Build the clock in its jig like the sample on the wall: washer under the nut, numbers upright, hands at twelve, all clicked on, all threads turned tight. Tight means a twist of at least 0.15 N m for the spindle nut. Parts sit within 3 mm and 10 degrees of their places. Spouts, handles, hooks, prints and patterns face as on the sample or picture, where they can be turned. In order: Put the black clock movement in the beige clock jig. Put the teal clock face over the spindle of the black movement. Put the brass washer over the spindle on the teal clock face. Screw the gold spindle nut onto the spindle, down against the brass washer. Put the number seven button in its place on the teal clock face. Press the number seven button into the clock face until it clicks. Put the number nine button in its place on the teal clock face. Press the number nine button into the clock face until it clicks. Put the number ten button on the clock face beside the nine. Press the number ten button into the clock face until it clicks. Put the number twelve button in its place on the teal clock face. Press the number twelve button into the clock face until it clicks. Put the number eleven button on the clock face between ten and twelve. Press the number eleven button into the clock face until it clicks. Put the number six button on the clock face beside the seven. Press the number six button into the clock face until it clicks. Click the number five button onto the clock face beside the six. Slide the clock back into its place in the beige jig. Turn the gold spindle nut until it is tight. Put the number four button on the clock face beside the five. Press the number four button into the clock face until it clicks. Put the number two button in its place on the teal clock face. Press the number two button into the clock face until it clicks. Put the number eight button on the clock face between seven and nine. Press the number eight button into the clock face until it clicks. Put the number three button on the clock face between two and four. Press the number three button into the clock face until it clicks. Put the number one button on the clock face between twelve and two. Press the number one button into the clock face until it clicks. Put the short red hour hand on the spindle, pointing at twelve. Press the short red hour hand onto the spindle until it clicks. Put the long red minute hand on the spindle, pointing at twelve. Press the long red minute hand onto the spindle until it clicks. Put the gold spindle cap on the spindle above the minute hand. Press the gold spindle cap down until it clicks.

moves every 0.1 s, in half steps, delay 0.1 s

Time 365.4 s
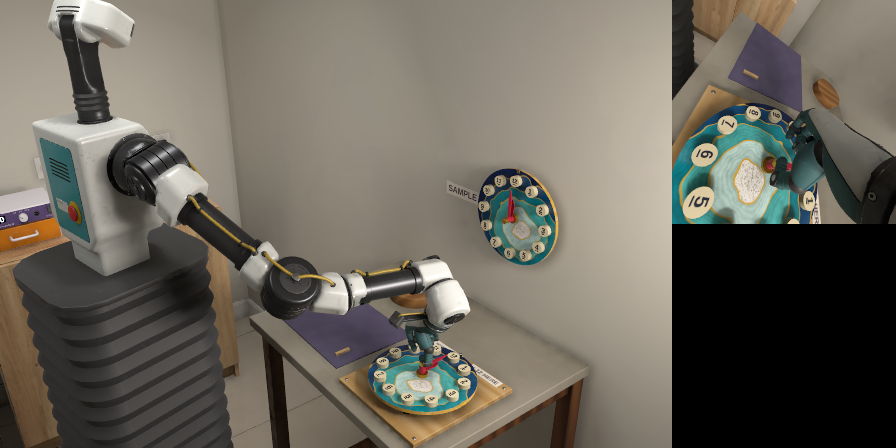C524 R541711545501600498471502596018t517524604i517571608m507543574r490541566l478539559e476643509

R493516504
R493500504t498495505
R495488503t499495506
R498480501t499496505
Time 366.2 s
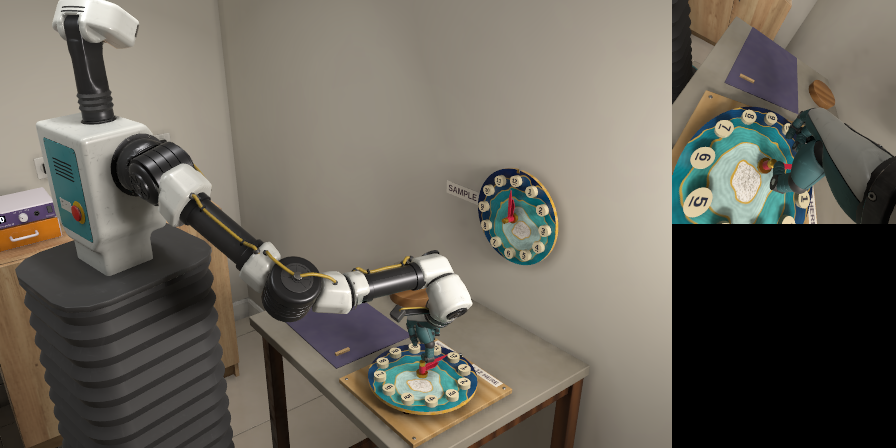C524 R542706544500600500476500597023t516519610i517571608m507543574r490541566l478539559e475638502

R546492426500562500500
R555498414501572498500t500501499
R559500409501576498500
R559498409501576498500
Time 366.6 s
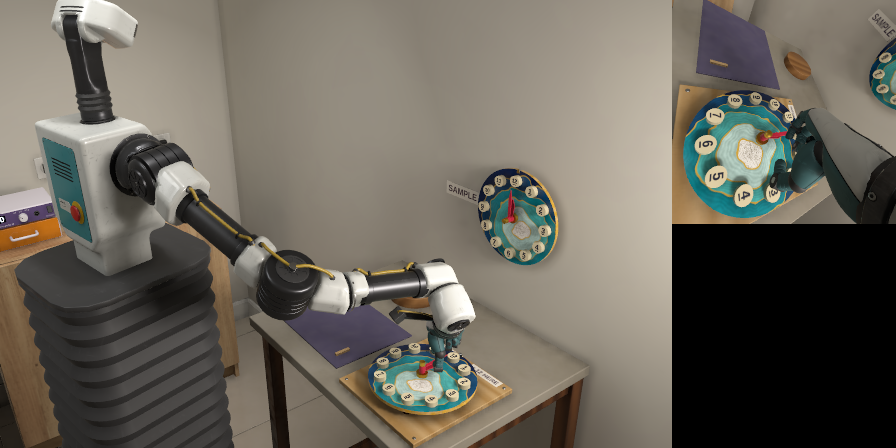C524 R552705529500600500519501598020t517522607i517571608m507543574r490541566l478539559e475631494

R552498418500572500500
R544498432500560500500
R532498451498544499500
R520498468499530498500
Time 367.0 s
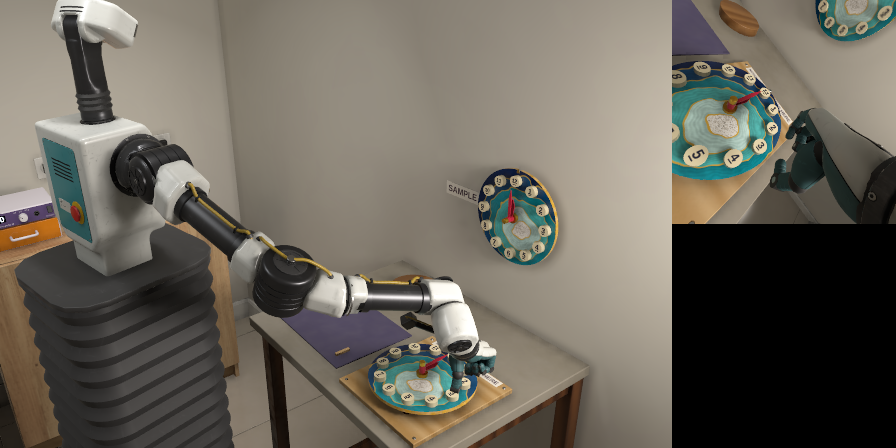C524 R562706513499600500561500580020t516522607i517571608m507543574r490541566l478539559e474629492

R509496484499516498500
hold
hold
R495496503500500500500
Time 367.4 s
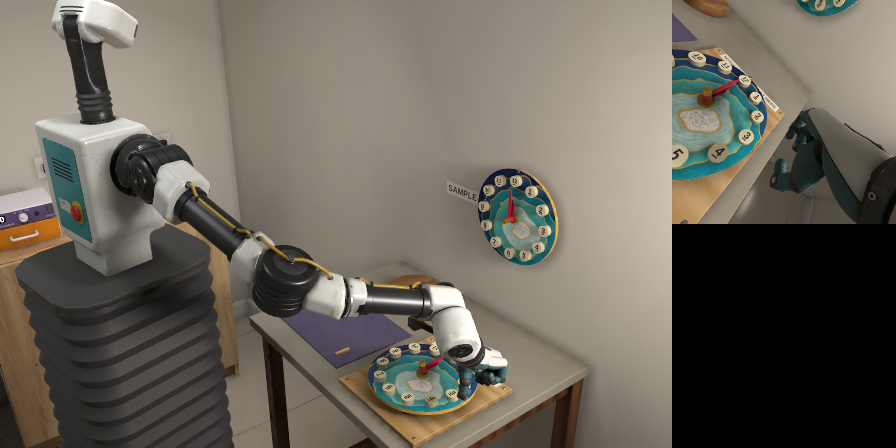C524 R565706510500600500568500573020t516522607i517571608m507543574r490541566l478539559e474628491

hold
hold
hold
hold
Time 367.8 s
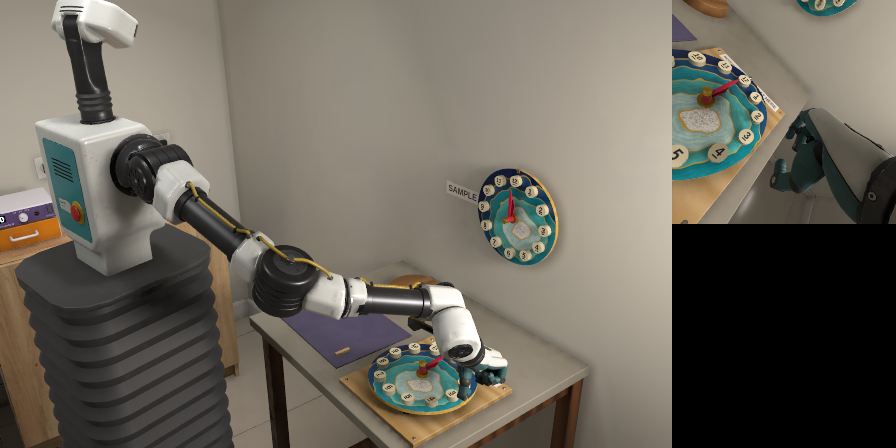C524 R564706510500600500568500573020t516522607i517571608m507543574r490541566l478539559e474629491

hold
hold
hold
hold
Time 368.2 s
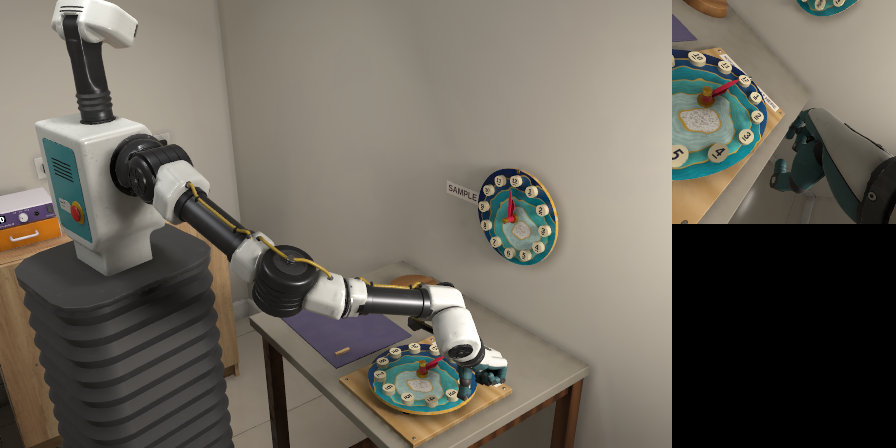C524 R564706510500600500568500573020t516522607i517571608m507543574r490541566l478539559e474629491

done
